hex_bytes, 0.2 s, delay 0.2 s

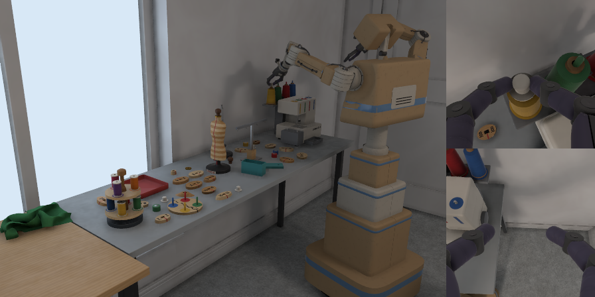R 780 241 2637, -54 71 46, 65 0 76, 53, tips 0 -35 146, 0 34 146. L 296 374 2531, -34 70 63, 90 4 44, 14, tips 0 16 145, 0 -15 147. Base. Camera 721, 0 30 95, 100 0 0

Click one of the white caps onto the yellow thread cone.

8008008008008008009568008008008008008007D580482B800800800FFF80078E7B6800894773800800800
